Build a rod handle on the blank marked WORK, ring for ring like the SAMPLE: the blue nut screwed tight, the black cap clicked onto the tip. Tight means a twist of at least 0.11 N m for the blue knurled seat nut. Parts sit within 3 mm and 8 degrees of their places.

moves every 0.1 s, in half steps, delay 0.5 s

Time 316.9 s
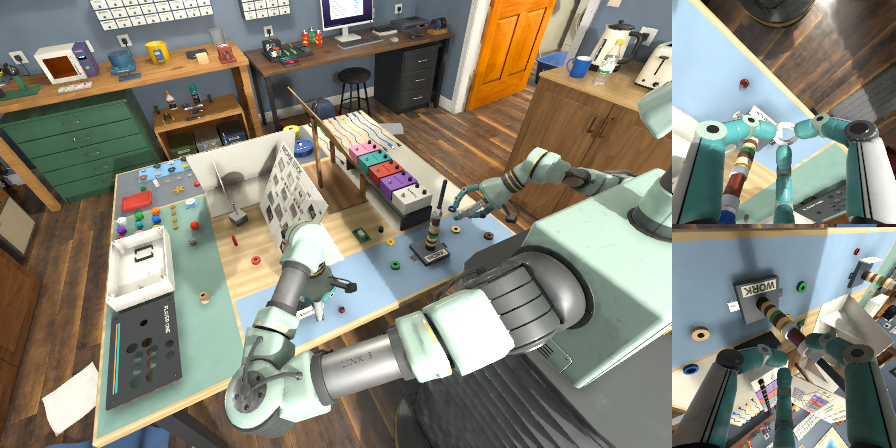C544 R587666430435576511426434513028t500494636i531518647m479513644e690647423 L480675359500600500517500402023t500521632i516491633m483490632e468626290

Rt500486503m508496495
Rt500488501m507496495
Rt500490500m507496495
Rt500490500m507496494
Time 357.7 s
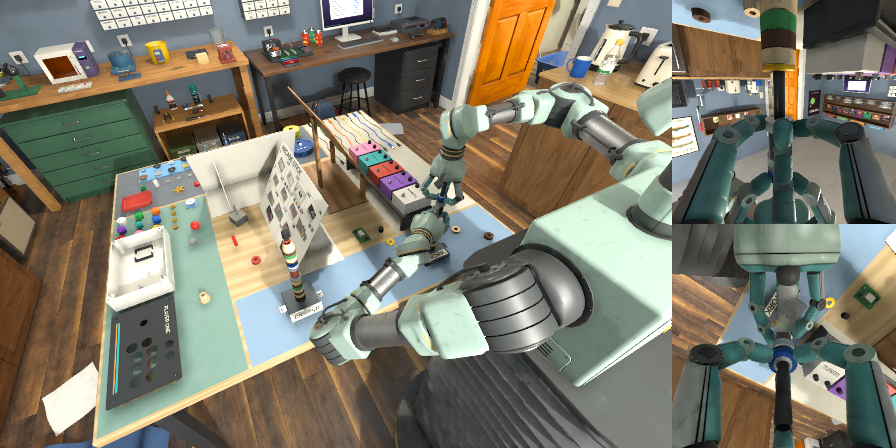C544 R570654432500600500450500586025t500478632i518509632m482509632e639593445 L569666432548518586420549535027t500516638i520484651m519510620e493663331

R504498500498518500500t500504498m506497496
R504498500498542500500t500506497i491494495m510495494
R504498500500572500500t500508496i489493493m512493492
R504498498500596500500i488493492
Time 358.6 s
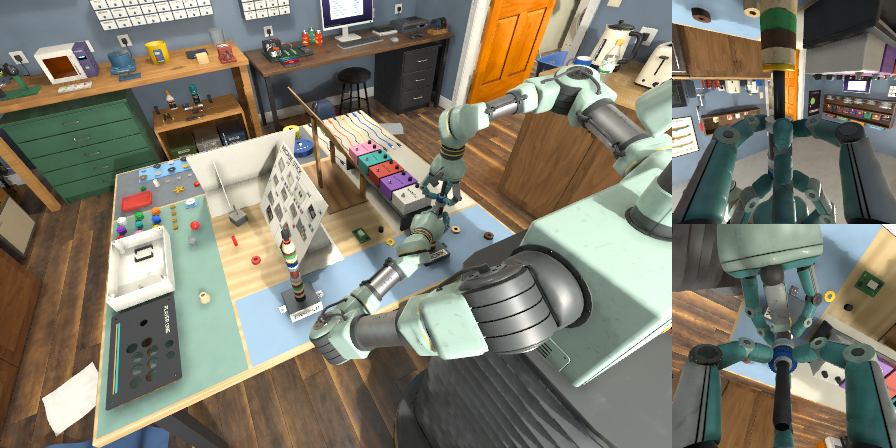C544 R570654432500600500475500597025t500478632i518509632m482509631e638580443 L569666432548518586420549535027t500517638i520484651m519510620e492663332

hold
hold
R504498498
hold
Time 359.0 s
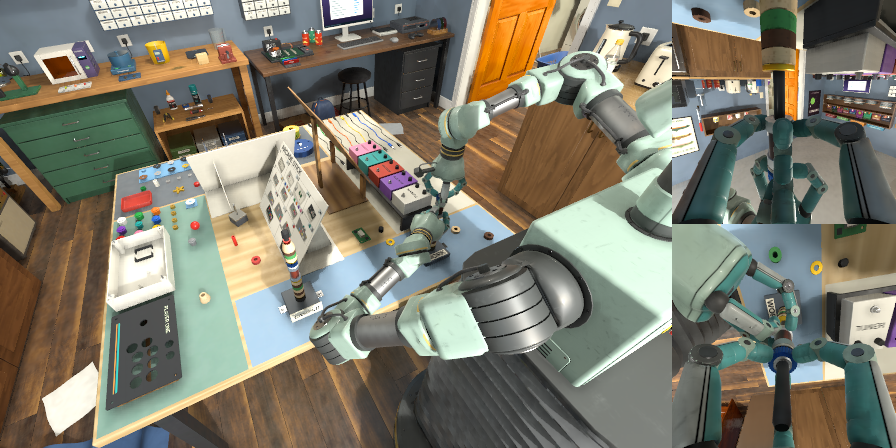C544 R570654432500600500536500593025t500478632i517509632m482509631e637573441 L569666432548518586420549535027t500517639i520484651m519510620e492663332

Rt500507497i492495495m509495495
Rt500502499i497498498m503498498
Rt500499500i501500500m499500500
Rt500498500i502501500m498501500
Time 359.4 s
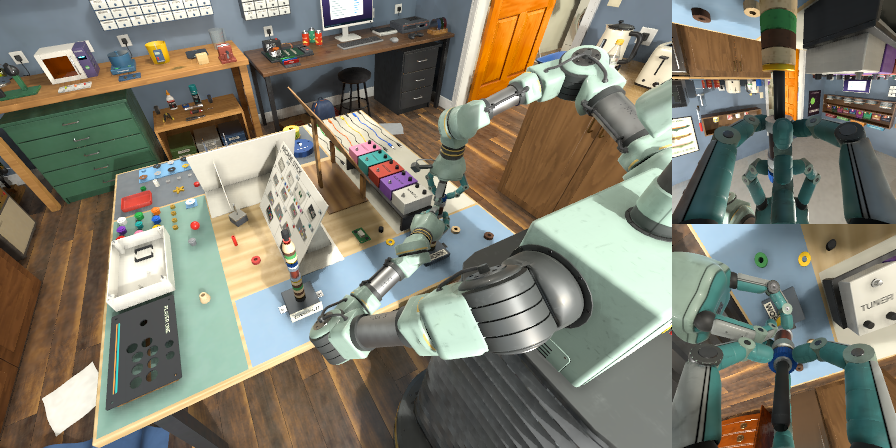C544 R570654432500600499549501587025t500479632i517509632m482509631e637572441 L569666432548518586420549535027t500517638i520484651m519510620e492663332

Rt500497500i503502500m498502500
Rt500496500i503502500m497502500
Rt500496500i505503500m496503500
hold
Ri502502501m498502501
hold
R504496498500498502500
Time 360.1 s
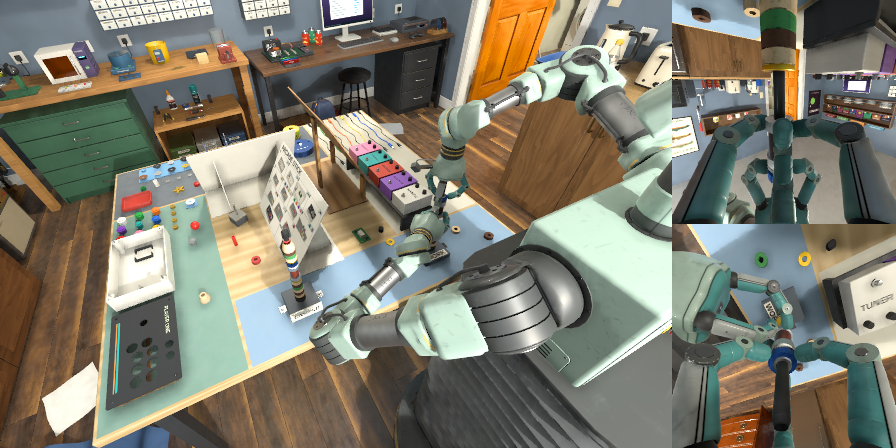C544 R570654432500600499549500587031t500475632i520510632m479511632e637572441 L569666432548518586420549535027t500516638i520484651m519510620e492663332

R504496498500480502500
R504496498500456500500
R504498498502422500500
R502498498502396500500
R502498498500380502500e509554515
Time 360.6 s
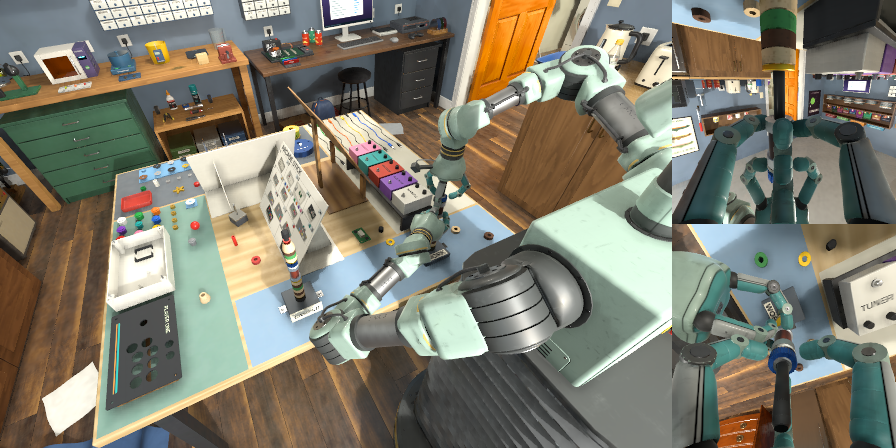C544 R570654432500600499549500587039t500472632i524513633m476514633e637572441 L569666432548518586420549535027t500516638i520484651m519510620e492663332

R502496498500374500500
R502496498500372500500
R504496498500372500500
R504498498500372500500e505556510
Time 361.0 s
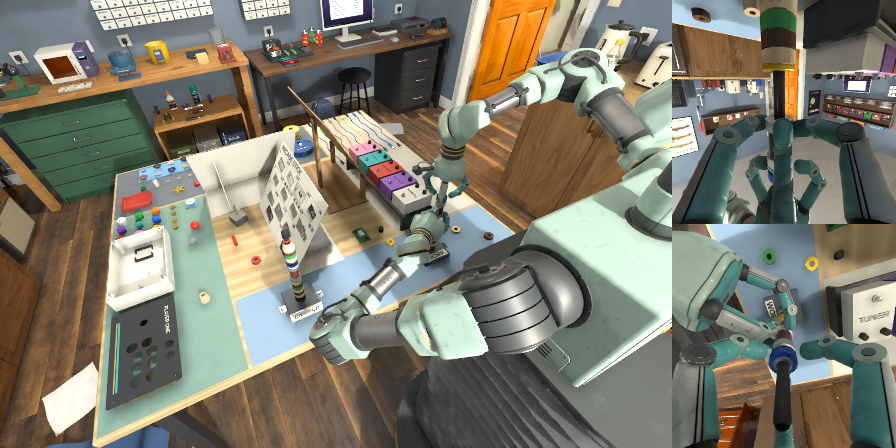C544 R570654432500600500521500598040t500472632i524513633m476514633e638575442 L569666432548518586420549535027t500516638i520484651m519510620e492663332

R504498498500372502500
R504498498500372502500
R504496496500372500500
R504496496502370500500e494550502
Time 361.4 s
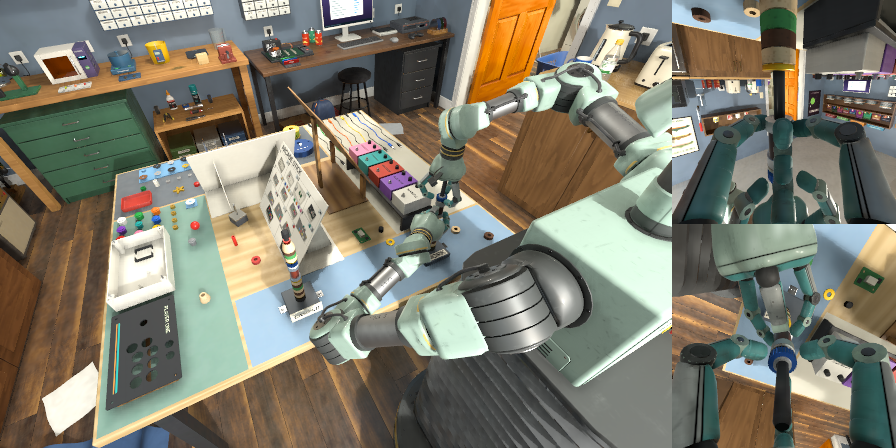C544 R570654432500600500457500590040t500472632i524513633m476514633e638582443 L569666432548518586420549535027t500516638i520484651m519510620e492663331

R504496496502370500500
R504498498500372502500
R504498498500372500500e492556498
R504498498500372500500
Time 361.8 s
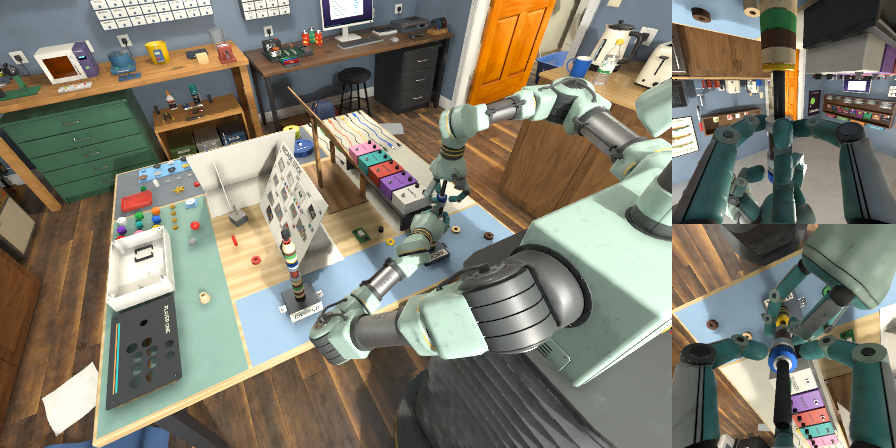C544 R570654432500600499407500536040t500472632i524513633m476514633e639590445 L569666432548518586420549535027t500516638i520484651m519510620e492663331

R504498498502372500500
R506496498502372502500
R506496498500372502500e494550494
R506496498500372500500
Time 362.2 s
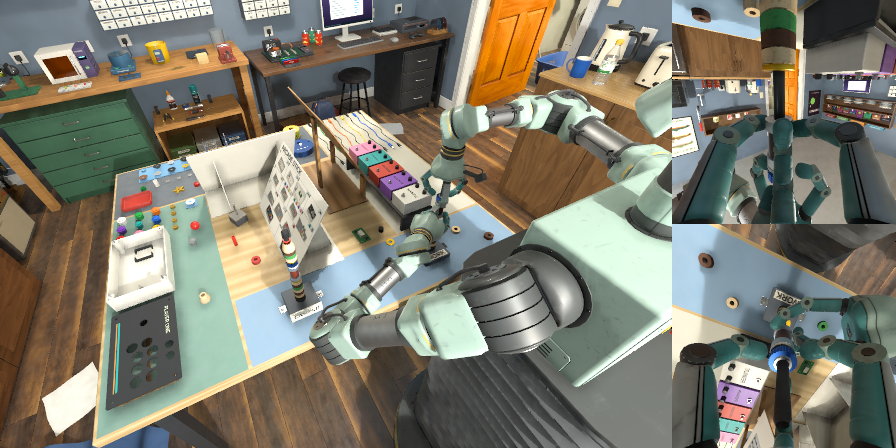C544 R570653432500600500412500452040t500472632i524513633m476514633e639600445 L569666432548518586420549535027t500516638i520484651m519510620e492663331

R504498500500372500500
R504498500502372500500e492530495
R504498500502372502500e494518496
R504496500502372502500e498508498
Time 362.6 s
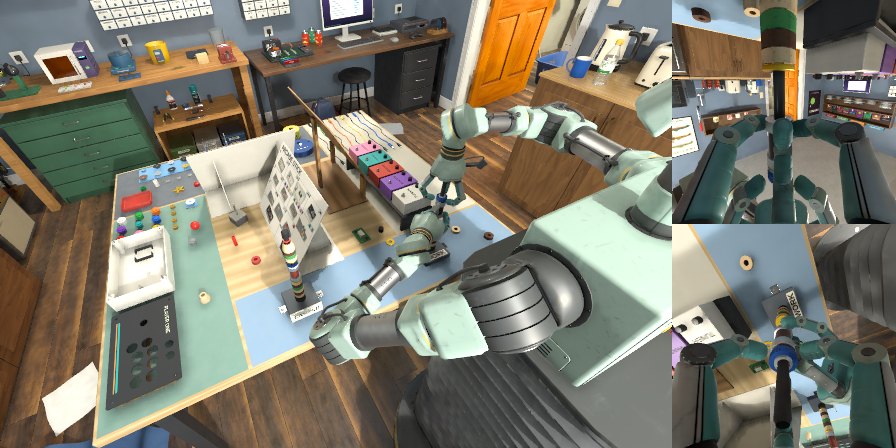C544 R570653432500600500461500408040t500472632i524513633m476514633e638606445 L569666432548518586420549535027t500516638i520484651m519510620e492663331

R504496500500376500500e500500500
R504496500500394500500
R504496500500416500500e496506498
R504498498500448500500
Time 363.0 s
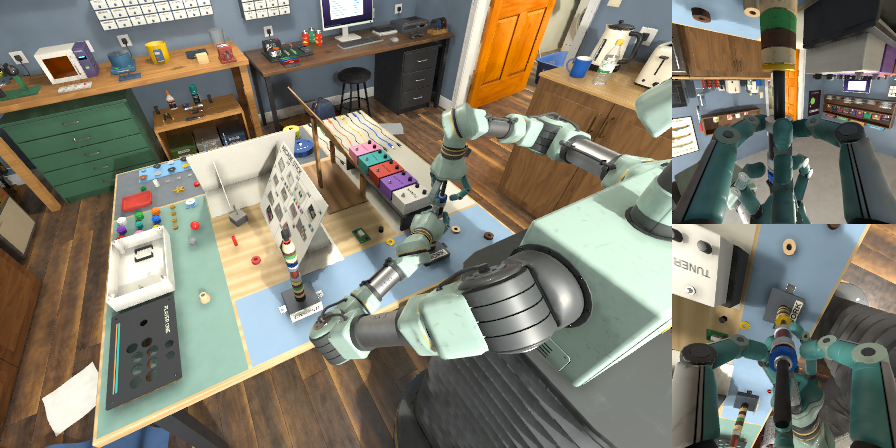C544 R570653432500600500544500410040t500472632i524513633m476514633e637614444 L569666432548518586420549535027t500516638i520484651m519510620e492663331

hold
hold
R504496498
hold
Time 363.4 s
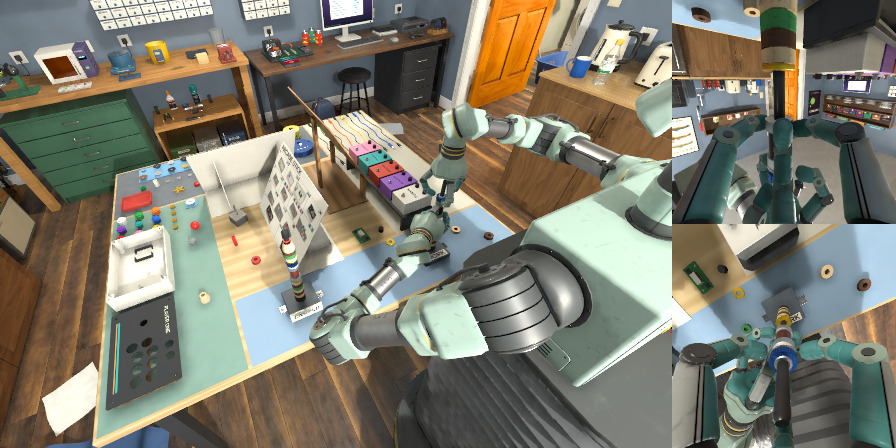C544 R570653432500600500589500454040t500472632i524513633m476514633e637614444 L569666432548518586420549535027t500516638i520484651m519510620e492663331

hold
hold
hold
hold
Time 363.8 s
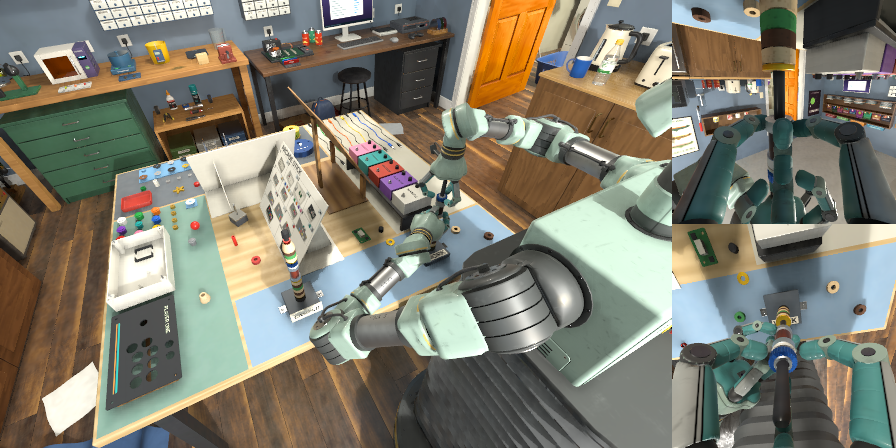C544 R570653432500600500597500475040t500472632i524513633m476514633e637614444 L569666432548518586420549535027t500516638i520484651m519510620e492663331

R506496500
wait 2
R504498498
hold
Rt500506501i495498500m505498500
hold
Rt500505500i495497500m505498500
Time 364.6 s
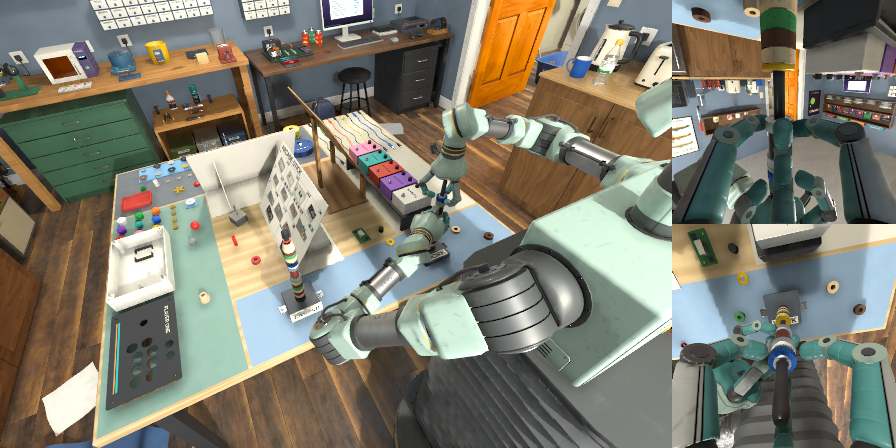C544 R571653432500600500597500475040t500472632i524513633m476514633e637614444 L569666432548518586420549535027t500516638i520484651m519510620e492663331

Rt500499500i495497500m504497500
Ri495497500m504497500
Ri498499500m500500499
Rt500504498i496497497m505497497
Rt500508496i490495493m510494493
hold
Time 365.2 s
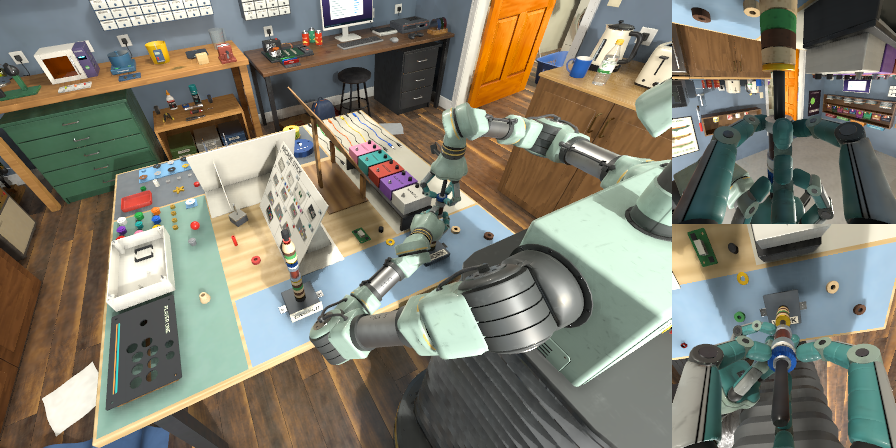C544 R571653432500600500597500475030t500477633i519511633m480512633e637614444 L569666432548518586420549535027t500516638i520484651m519510620e492663331

hold
R504496498500512502500i492495495
R504496498500534502500
R504496498500566500500
R502496496500598500500
R502496496500620500500
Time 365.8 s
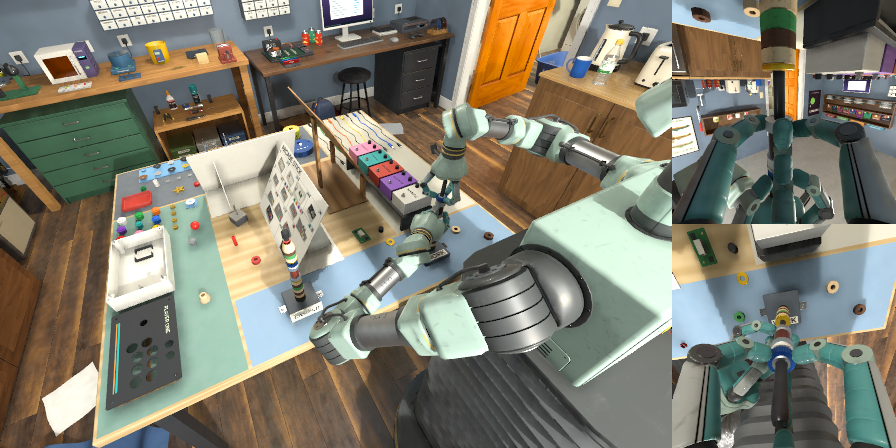C544 R571653432500600500597500475025t500477632i516509632m482510632e637614444 L569666432548518586420549535027t500516638i520484651m519510620e492663331

R502496498500630500500i491495494e508456505
R504496498500634500500t500507496i489495493m510493493
R504496498500634500500t500509495i488494492m512492492
R502496498500636500500
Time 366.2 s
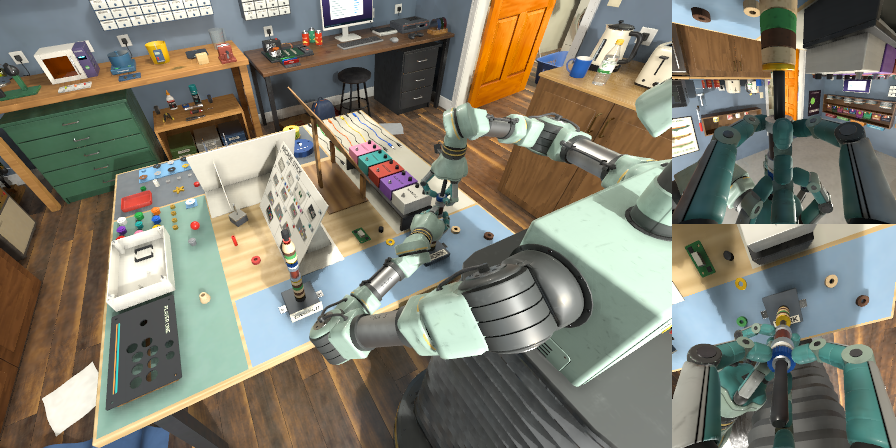C544 R571653432500600500591500459025t500477632i516509632m482511632e638612444 L569666432548518586420549535027t500516638i520484651m519510620e492663331

R502496498500636500500e500458500
R502496500500636500500
R502496500500634500500
R502496500500634500500
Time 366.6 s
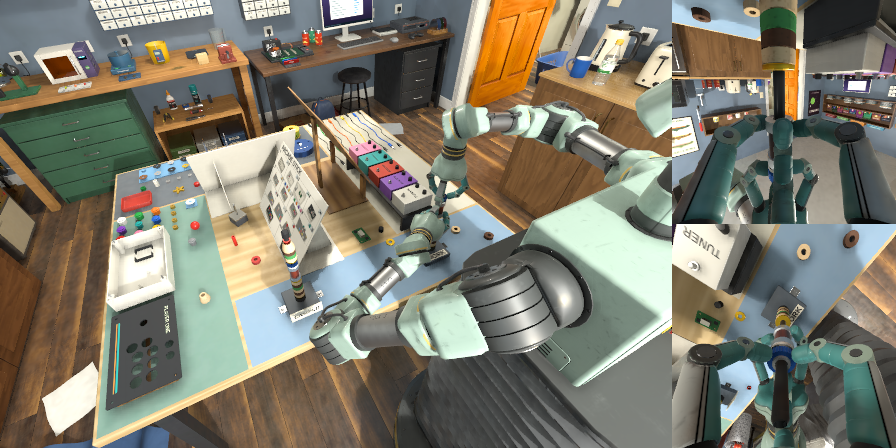C544 R571653432500600500530500405025t500477632i516509632m482511632e639602445 L569666432548518586420549535027t500516638i520484651m519510620e492663331

R504496500500636502500
R504496500500636502500
R504496500500636500500
R504496500500634500500
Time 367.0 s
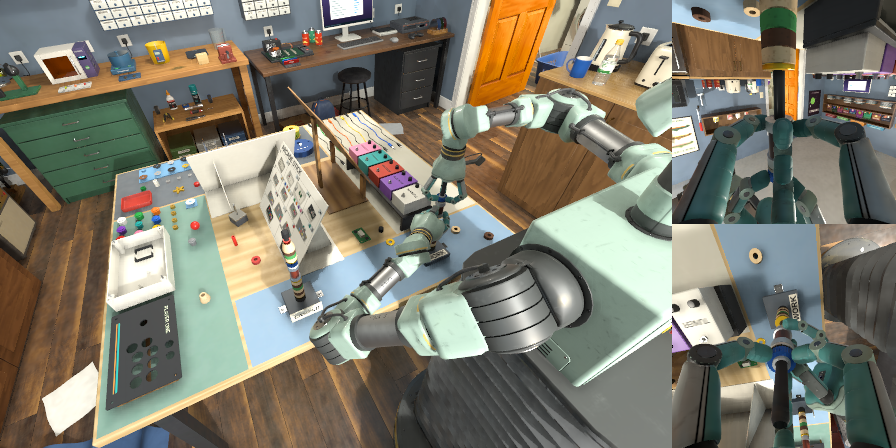C544 R570653432500600500461500408025t500477632i516509632m482511632e639595445 L569666432548518586420549535027t500516638i520484651m519510620e492663331

R504496500500634500500e493460490
R506496500500636500500
R506496500498636500500
R506496500500636500500
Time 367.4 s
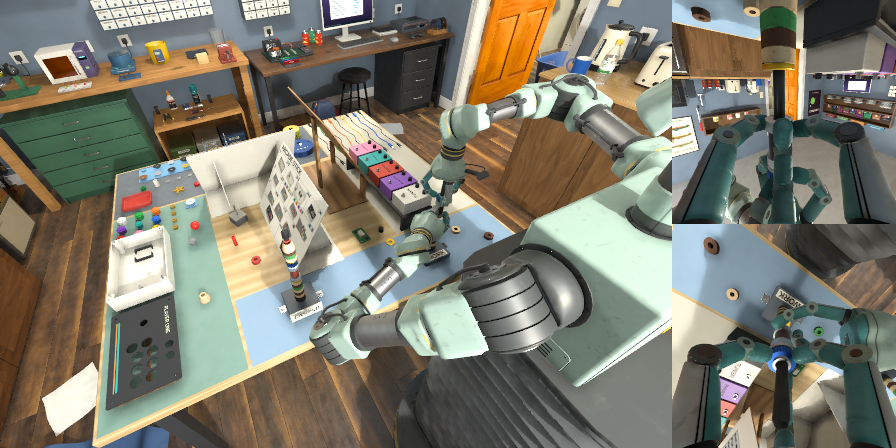C544 R570653432500600500407500464025t500478632i516509632m483511632e639586444 L569666432548517586420549535027t500516638i520484651m519510620e493663331

R506498500500634500500
R506496498500634500500
R506496498500634502500
R508496498500636500500
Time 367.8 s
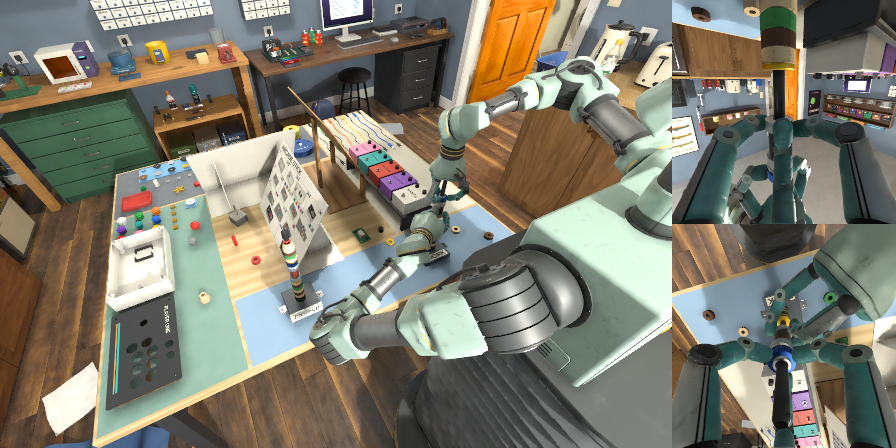C544 R570653432500600500414500551025t500478632i516509632m483511632e637576442 L569666432548517586420549535027t500516638i520484651m519510620e492663332

R508498498500636500500i487495492m511490492
R506498498500624500500
R506496498500602500500
R506496498500570500500
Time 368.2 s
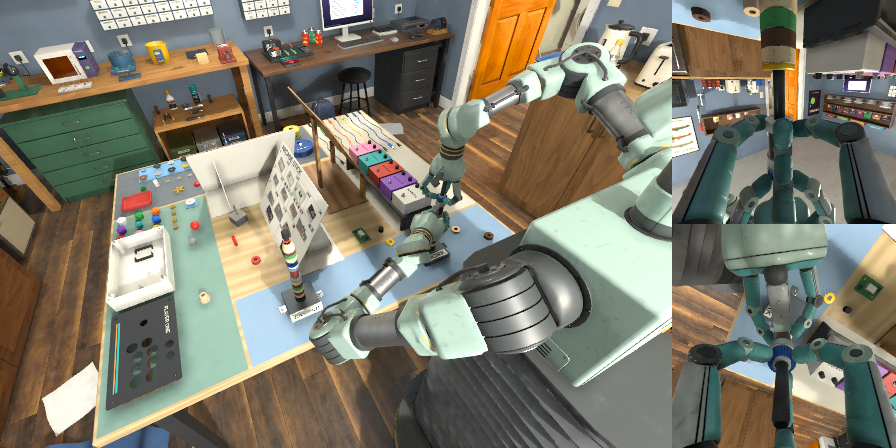C544 R570653432500600500477500597025t500478632i516509632m483511632e635567438 L569666432548517586420549535027t500516638i520484651m519510620e492663332

hold
R504496496500514500500
Rt500506497i491497495m508493495
Rt500506496m509493494
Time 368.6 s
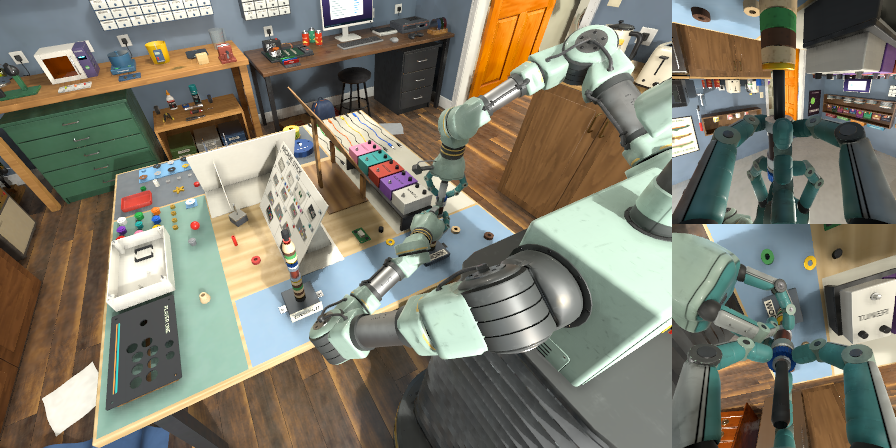C544 R570653433500600500545500589025t500478632i516509632m483511632e632560435 L569666432548517586420549535027t500516638i520484651m519510620e492663332

Rt500507495i489496493m510492493
Rt500504498i494498497m505496497
Rt500500501i500499500m501500500
Rt500498500i501500500m499501500
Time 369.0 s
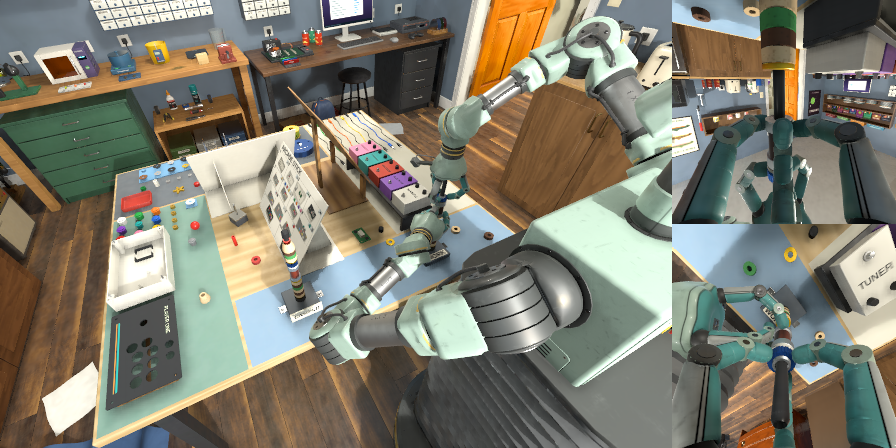C544 R570653433500600500570500571025t500477632i516509632m482511632e630556433 L569666432548517586420549535027t500516638i520484651m519510620e492663332

Rt500497500i502501500m498501500
Rt500496499i503502499m497501499
Rt500496500i506504499m495502500
R504498500t500498500i506503499
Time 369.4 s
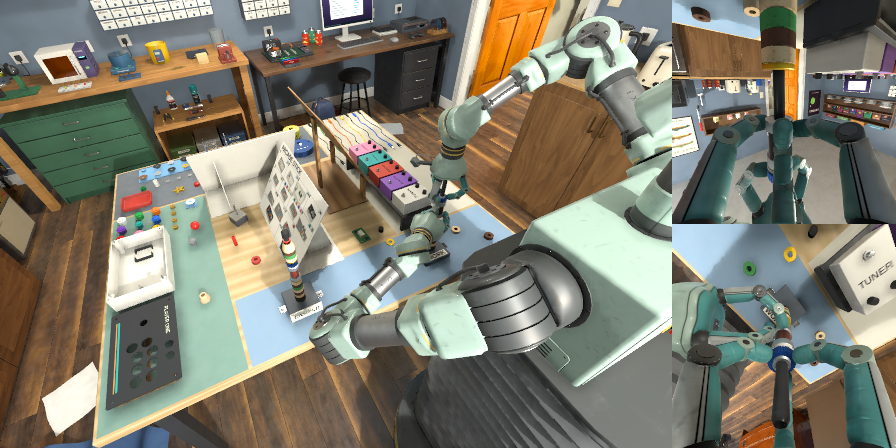C544 R570653432500600500570500571026t500477632i516510633m482511632e630556432 L569666432548517586420549535027t500516638i520484651m519510620e492663332

Ri504502500
hold
hold
R504498498500488502500
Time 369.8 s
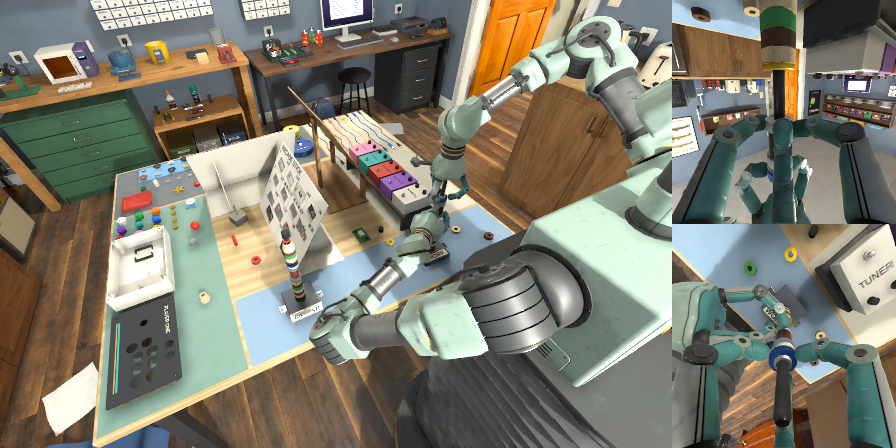C544 R570653432500600500570500571035t500473632i520512632m479513632e630556432 L569666432548517586420549535027t500516638i520484651m519510620e492663332

R504498498500468502500
R504498498500436502500
R504498498500406500500
R504498498502384500500
R502498498502372500500
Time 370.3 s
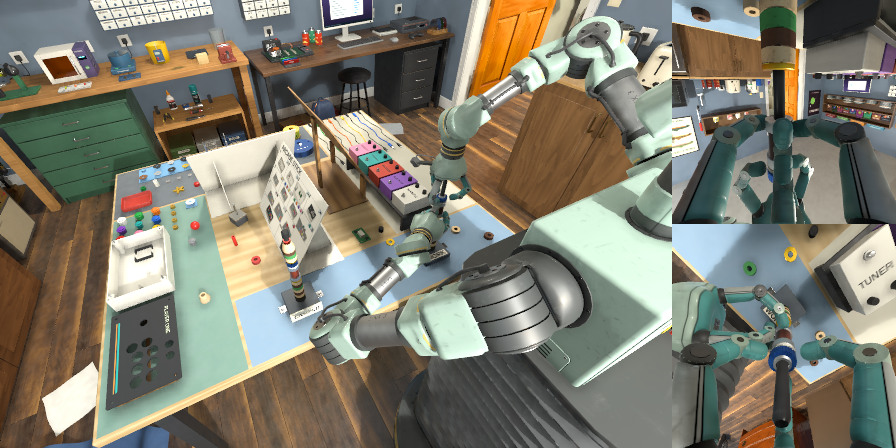C544 R570653432500600500570500571040t500472632i524514632m476514633e630556432 L569666432548517586420549535027t500516638i520484651m519510620e492663332

R502498498500368502500
R502498498500368500500
R504498498500370500500
R504496498500370500500
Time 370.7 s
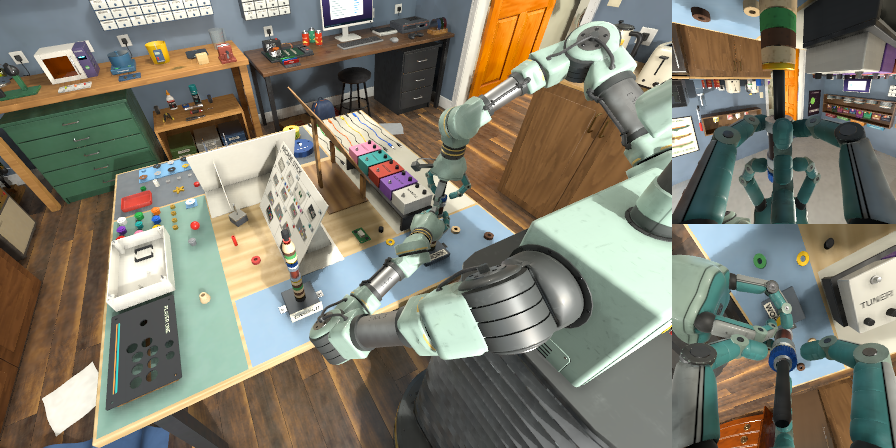C544 R570653432500600500537500593040t500472632i524514632m476514633e633562436 L569666432548517586420549535027t500516638i520484651m519510620e492663332

R504496498500368500500
R504498498500368502500e509562517
R504498498500368502500
R504498496500368502500
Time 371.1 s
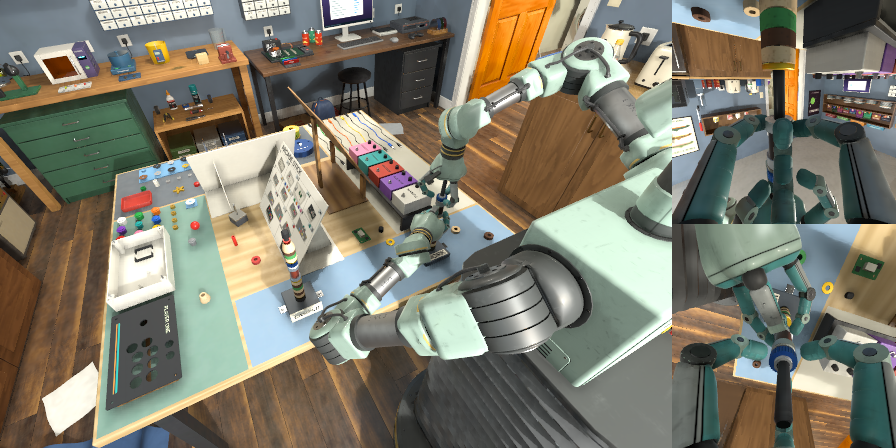C544 R570653432500600500470500595040t500472632i524514632m476514633e636569439 L569666432548518586420549535027t500516638i520484651m519510620e492663332

R504498498502368500500
R504498496502368500500
R504498498502368500500
R504498498500370500500e498556506
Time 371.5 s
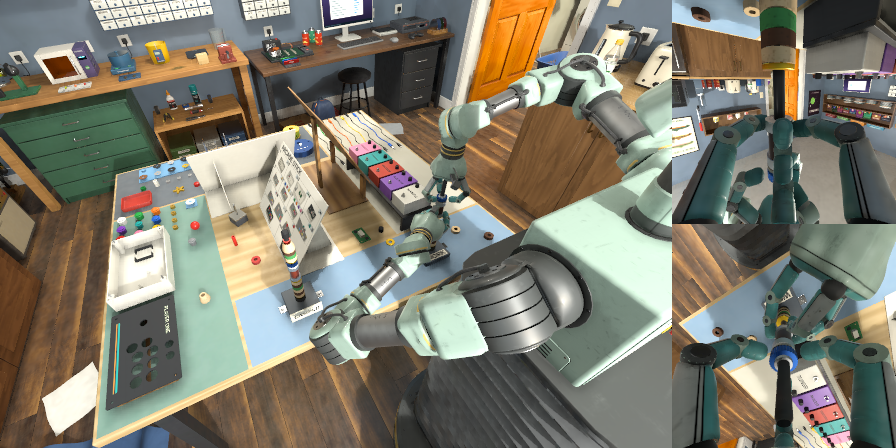C544 R570653432500600500407500537040t500472632i524514632m476514633e639580443 L569666432548517586420549535027t500516638i520484651m519510620e492663332

R506498498500370500500
R506498498500368500500
R506498498500368500500
R504498498500368500500e496556500
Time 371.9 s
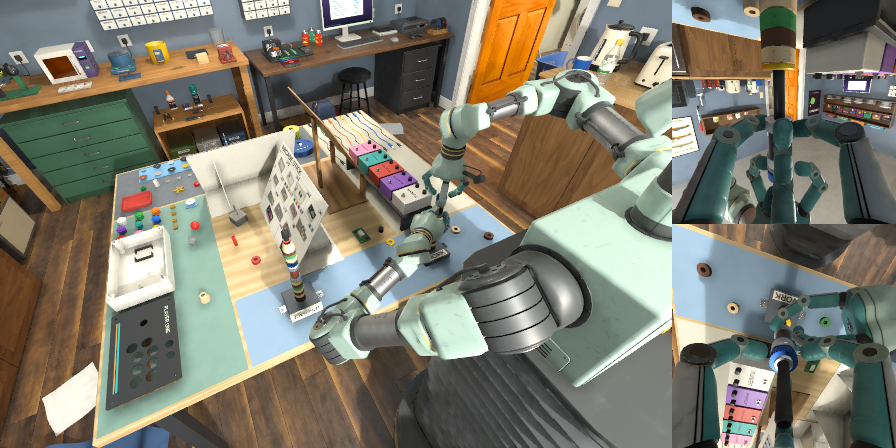C544 R570653432500600500405500470040t500472632i524514632m476514633e639586444 L569666432548518586420549535027t500516638i520484651m519510620e492663332

R504498498500368502500
R504498500500368502500
R504498500502368502500
R504496500502370500500e490552495
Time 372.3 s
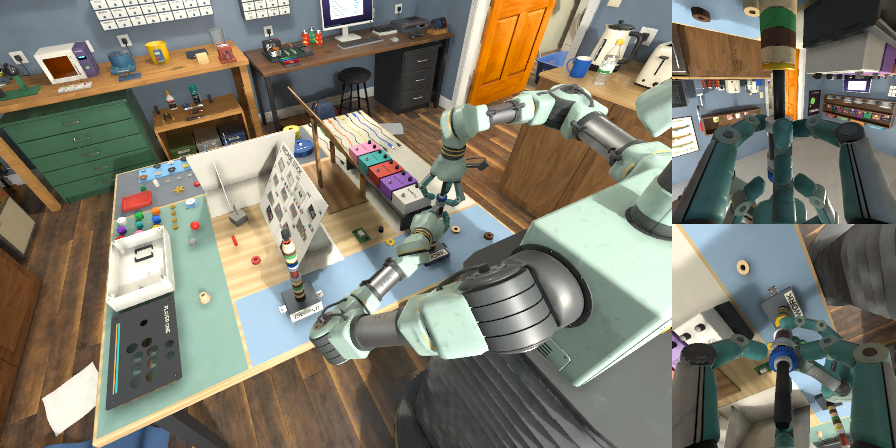C544 R570653432500600500453500411040t500472632i524514632m476514633e640595445 L569666432548518586420549535027t500516638i520484651m519510620e492663331

R504496500502370500500
R504498500500368500500
R504498500500368500500
R504498500500368502500e496520496
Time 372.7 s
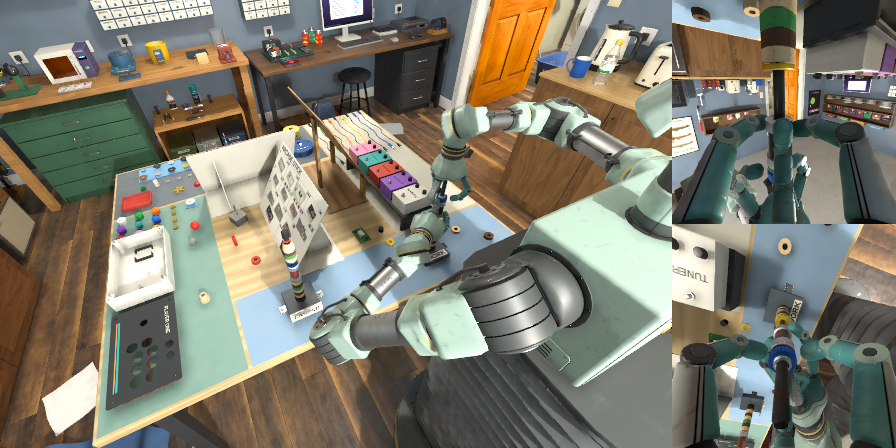C544 R570653432500600499539499408040t500472632i524514632m476514633e639605445 L569666432548517586420549535027t500516638i520484651m519510620e492663331

R504498500500368502500
R504498500502368502500e498508498
R502498498500380500500
R502496498502402500500
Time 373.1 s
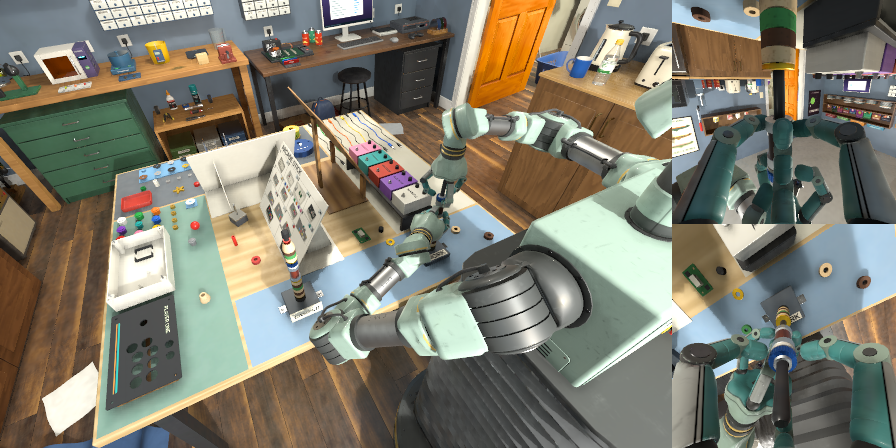C544 R570653432500600500589500453040t500472632i524514632m476514633e638611444 L569666432548517586420549535027t500516638i520484651m519510620e492663332

R502496498500432500500
hold
R504498500500486500500
hold
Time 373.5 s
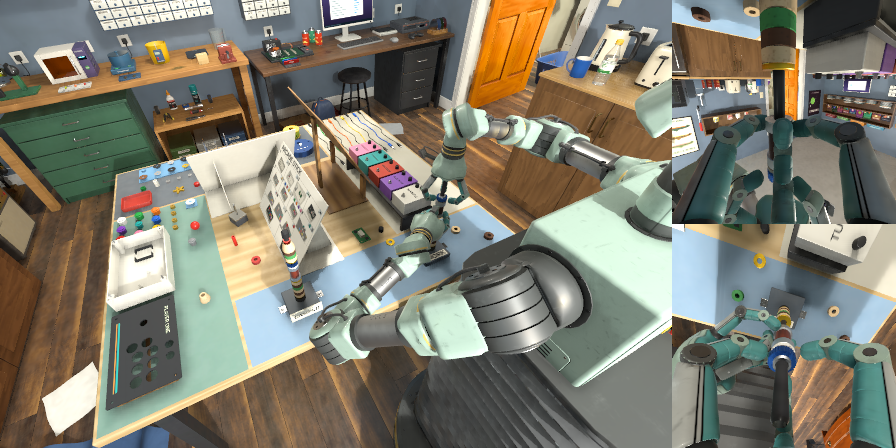C544 R571654432500600500595500530040t500472632i524514632m476514633e637615444 L569666432548518586420549535027t500516638i520484651m519510620e492663332

hold
hold
Rt500506500i496498500m504497500
R504496498
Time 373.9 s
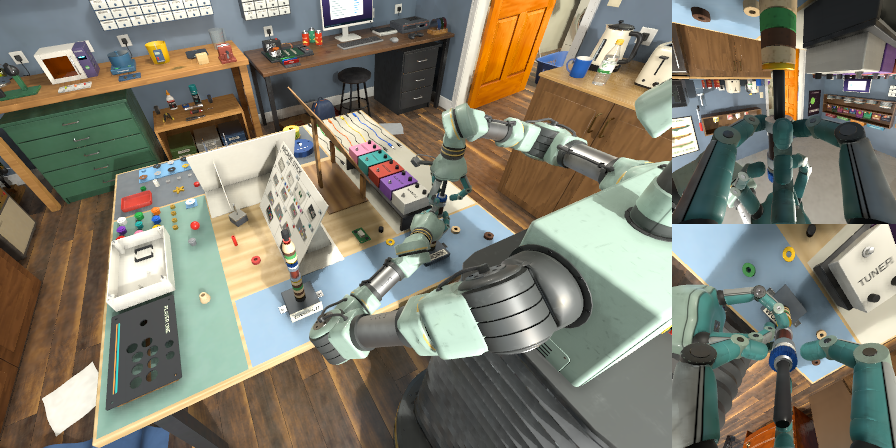C544 R570653432500600500571500570040t500472632i524514632m476514633e636617443 L569666432548517586420549535027t500516638i520484651m519510620e492663332

Rt500505500i496498500m504497500
Rt500498500i496498500m504498500
Ri496497500m504498500
Ri496497500m501500500
Rt500501500i500499500m501500499
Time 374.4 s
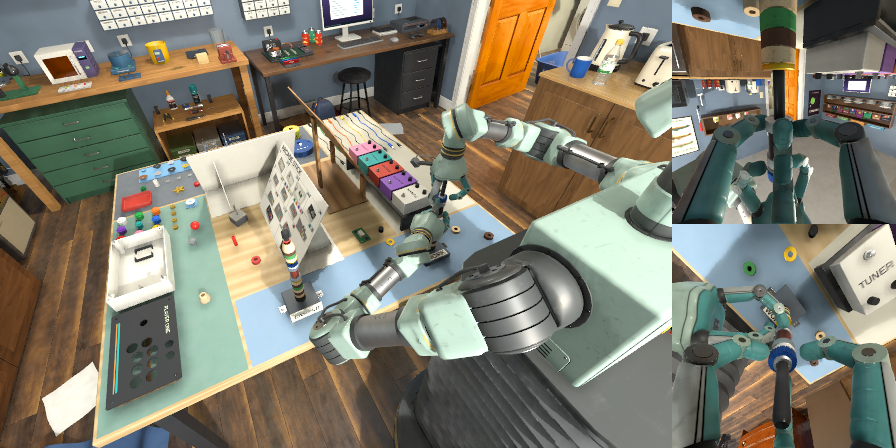C544 R570653432500600500570500571035t500475632i522513632m478513633e636617443 L569666432548517586420549535027t500516638i520484651m519510620e492663332

Rt500505498i495497497m506497496
Rt500509496i490495493m512494493
Rt500510495i487493491m514492491
R504496498500512502500
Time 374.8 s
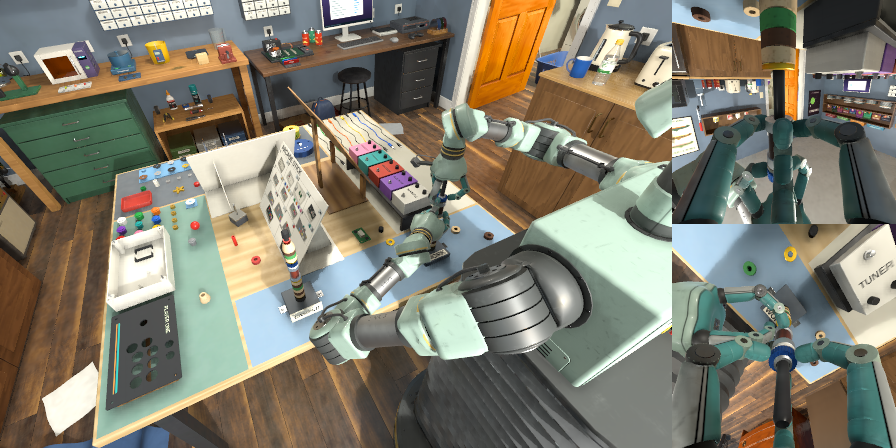C544 R570653432500600500570500571029t500475632i518511633m481510633e636617443 L569666432548517586420549535027t500516638i520484651m519510620e492663332

R504496498500534502500t500508496
R504496498500566500500e506486504
R504496498500598500500
R504496498500622500500
R504496498500632500500
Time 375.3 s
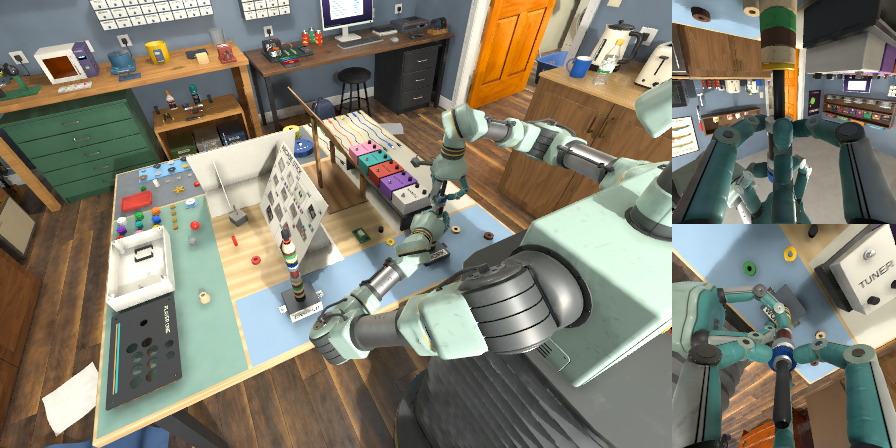C544 R570653432500600500570500571025t500478632i517510632m483510632e636617443 L569666432548517586420549535027t500516638i520484651m519510620e492663332

R504496498500636500500e506456506
R504496498500636500500
R504496498500638500500
R504496498500638500500
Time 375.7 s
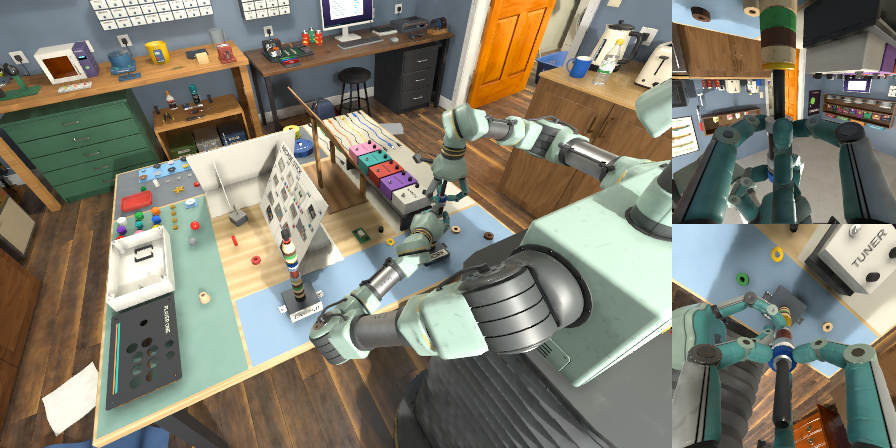C544 R570653432500600500593500536025t500478632i518509632m483510632e638612444 L569665432548517586420549535027t500516638i520484651m519510620e492663332

R504496498500638500500
R504496498500638500500
R504496498500638500500e498458498
R504496498500638500500
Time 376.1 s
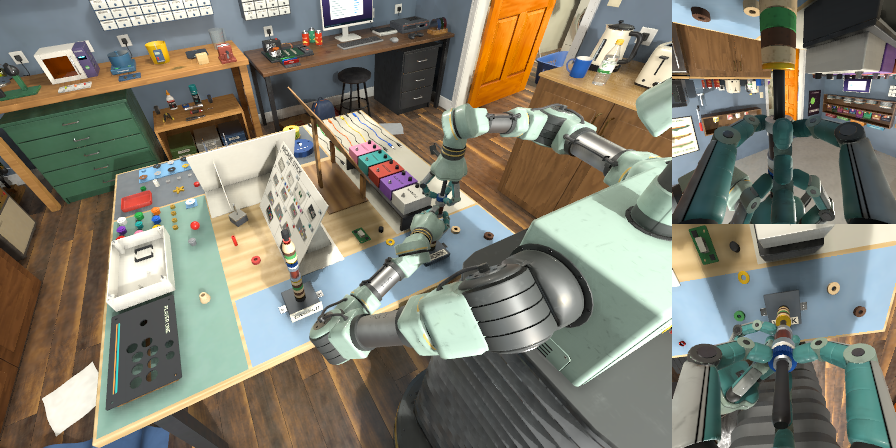C544 R570653432500600500595500467025t500478632i518509632m483510632e639606445 L569665432548517586420549535027t500516638i520484651m519510620e492663331

R504496498500636500500
R504496498500636500500i487495492
R504496498500636502500
R504498498500638502500
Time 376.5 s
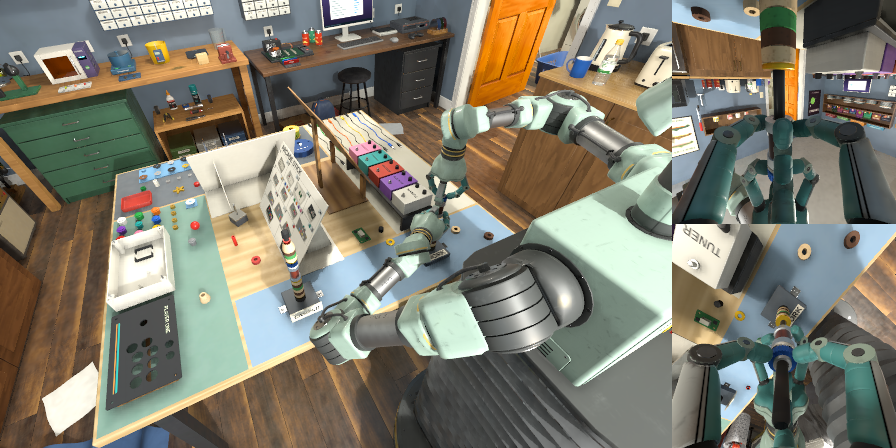C544 R570654432500600500541500409025t500478632i518509632m483510632e640596445 L569665432548517586420549535027t500516638i520484651m519510620e493663331

R504498498498638502500
R504496498498638500500
R504496498498638500500
R504496498500638500500
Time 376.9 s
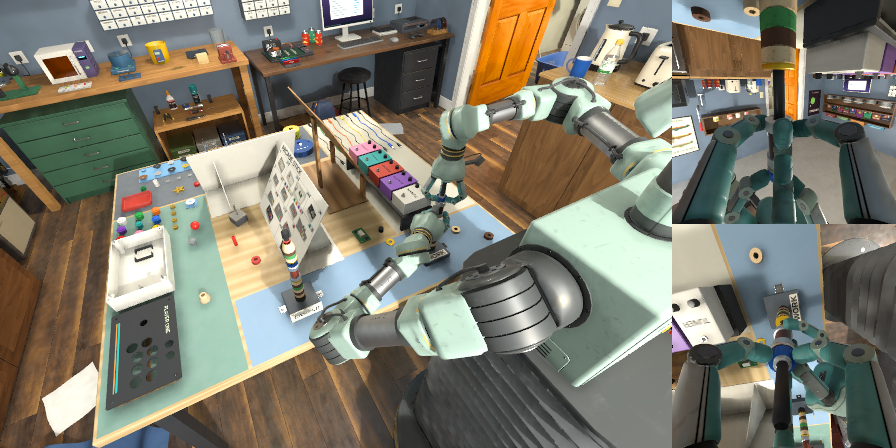C544 R570654432500600500461500408025t500478632i517509632m483510632e639588445 L569665432548517586420549535027t500516638i520484651m519510620e492663332

R504496498500636500500
R506496498500636500500
R506496498500636500500
R506496498500638500500
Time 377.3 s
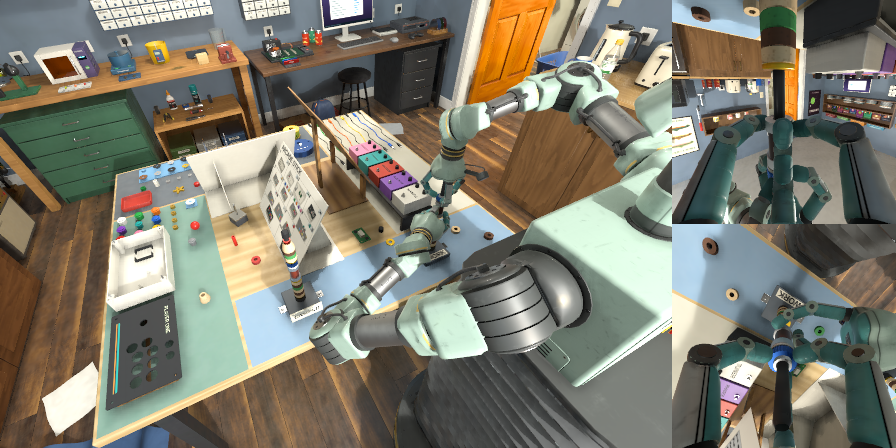C544 R570654432500600500403500475025t500478632i517509632m483510632e638577442 L569665432548517586420549535027t500516638i520484651m519510620e492663332

R506496498500638500500
R506498498500638502500
R506496498500638502500e487476485
R506496498500636500500e494494496
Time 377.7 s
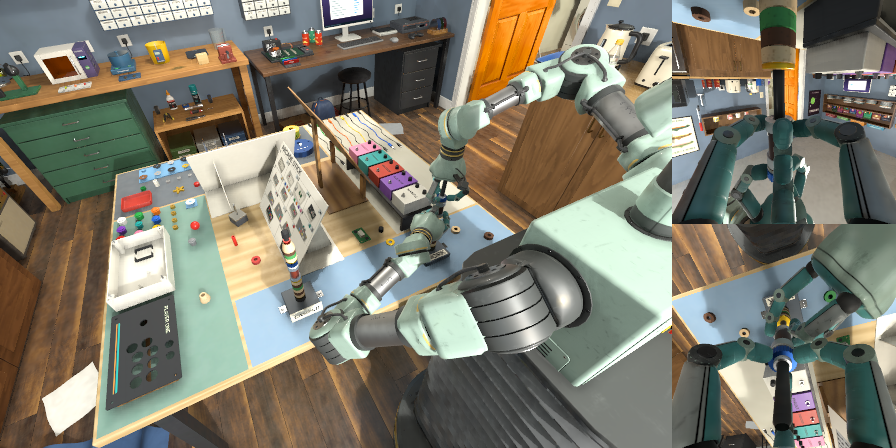C544 R570654432500600500411500545025t500478632i517509632m483510632e636570440 L569665432548517586420549535027t500516638i520484651m519510620e492663332

R504498498500636500500
R504498498500636500500t500508495i487496492m511491492
R504496498500626500500
R504496498500604500500
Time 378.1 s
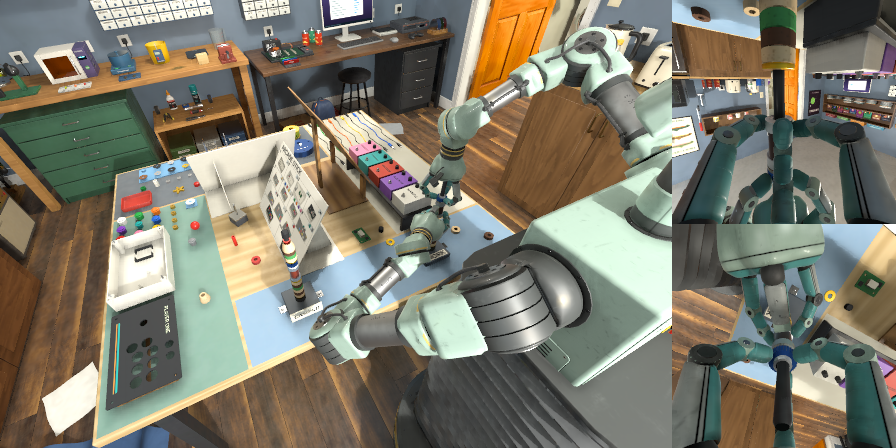C544 R570654432500600500472500596025t500478632i517509632m483510632e632561435 L569665432548517586420549535027t500516638i520484651m519510620e492663332

R504496498500572500500
R504496500500538500500
hold
hold
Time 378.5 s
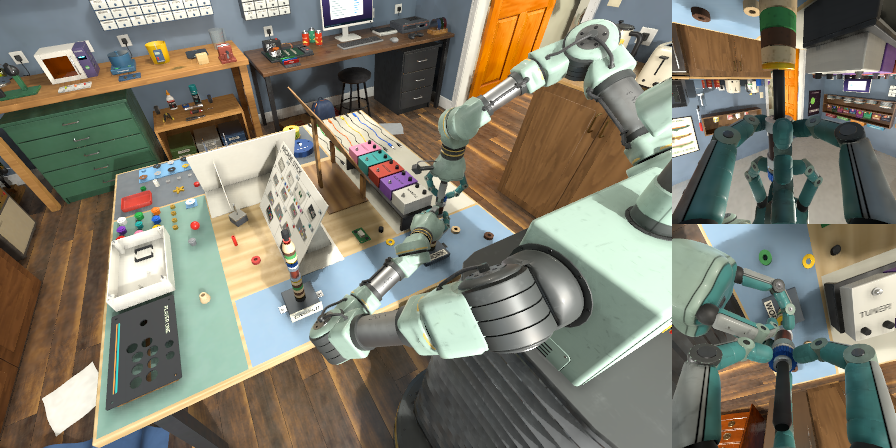C544 R570654432500600500550500586025t500478632i517509632m483510632e630557433 L569665432548518586420549535027t500516638i520484651m519510620e492663331

hold
Rt500506497i490497495m509493494
Rt500502499i496499498m503498498
Rt500499500i501500500m499500500
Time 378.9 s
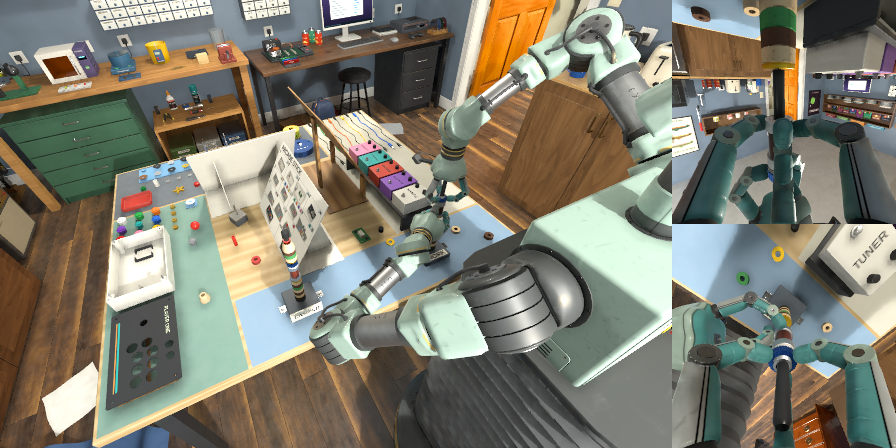C544 R570654432500600500586500551025t500478632i517510632m483510632e627552429 L569665432548517586420549535027t500516638i520484651m519510620e492663331

Rt500498500i502501500m499501500
R504498498t500497500i503501500m498501500
Rt500496500i503502500m497502500
Rt500496500i505503500m495503499
